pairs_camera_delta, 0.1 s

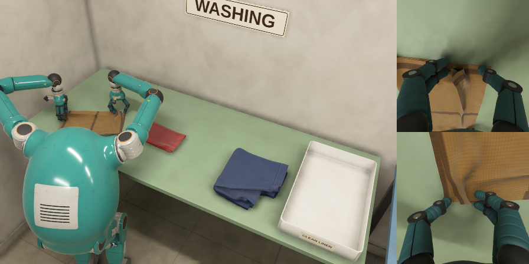R -463 -125 2061, -3 75 66, -100 -4 0, 42, tips 0 -30 146, 12 29 147, -12 29 147. L -769 -99 2014, -2 76 65, -3 -65 76, 56, tips 0 37 146, 12 -36 147, -12 -36 147. Base. Camera 1297, 3 -75 -66

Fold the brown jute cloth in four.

R: position x=+3 y=+0 z=+0 grip=+1 thumb thumb_x=+0 thumb_y=+0 thumb_z=-1 index index_x=+0 index_y=+0 index_z=+0 middle middle_x=+0 middle_y=+0 middle_z=+0 | L: position x=+0 y=-2 z=+2 grip=+1 thumb thumb_x=+0 thumb_y=+0 thumb_z=+0 index index_x=+0 index_y=+0 index_z=+0 middle middle_x=+0 middle_y=+0 middle_z=+0 | base forward=+0 left=+0 turn_left=+0.0
